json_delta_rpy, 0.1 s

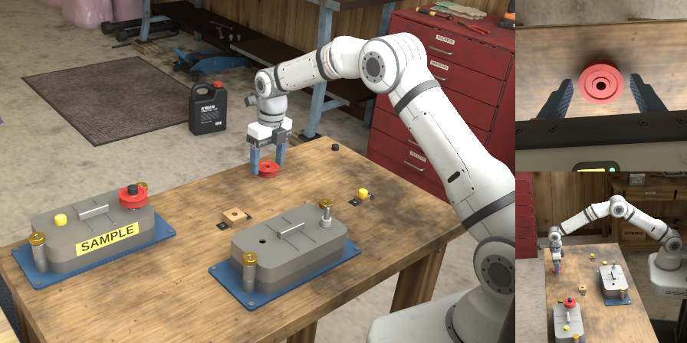R 714 137 24, 0 0 -100, 30 -96 0, 74. Base. Camera -397 703 746, 77 -37 -51, -40 -91 6

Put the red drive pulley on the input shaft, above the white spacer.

{"arm": {"position": {"x": -0.4, "y": 0.0, "z": -2.1}}}
